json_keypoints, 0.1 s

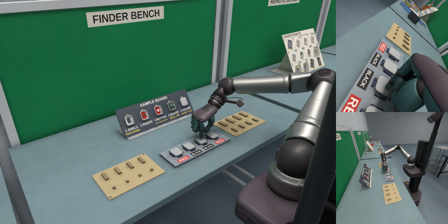R 442 26 36, 0 20 -98, -1 98 20, 0, tips 21 44 80, 17 47 124, 6 43 74, -10 40 66, -22 38 60. Base. Camera -222 682 625, 72 -53 -46, -60 -80 -1
{"arm": {"points": [442.1, 1.0, 153.8, 441.9, 15.8, 34.2, 441.7, 35.3, 38.3], "thumb": [21.1, 44.0, 80.2], "index": [17.3, 47.4, 124.4], "middle": [6.0, 43.5, 74.4], "ring": [-9.9, 40.4, 66.2], "little": [-21.9, 38.3, 60.2]}, "base": [0.0, 0.0, 0.000]}

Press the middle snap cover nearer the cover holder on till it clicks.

{"arm": {"points": [441.7, 0.6, 145.2, 441.7, 15.3, 25.7, 441.5, 34.9, 29.8], "thumb": [20.9, 44.2, 80.4], "index": [17.1, 47.4, 124.7], "middle": [5.9, 43.3, 74.9], "little": [-21.9, 38.4, 60.1]}, "base": [0.0, 0.2, 0.000]}
